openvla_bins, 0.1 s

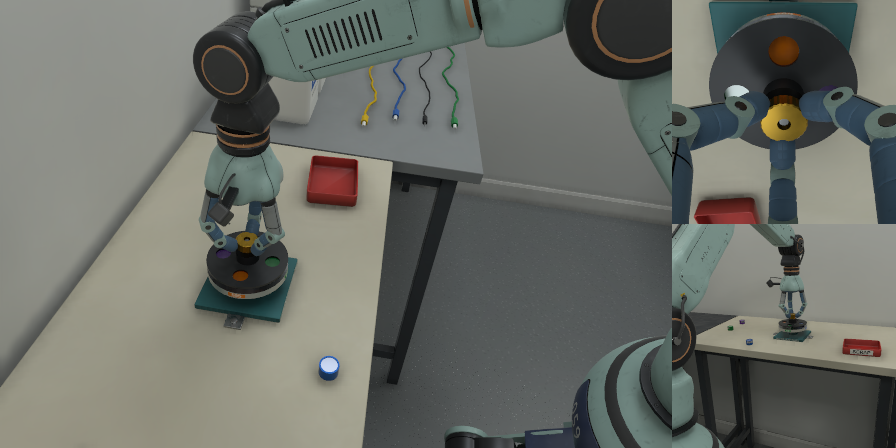R -120 21 664, -9 76 65, -78 -46 42, 23, tips 0 -19 146, 17 10 146, -18 9 146. Camera 547, 8 -76 -65

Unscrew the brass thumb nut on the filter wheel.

128 128 128 131 99 102 15 128 128 128 128 128 128 128 128 128
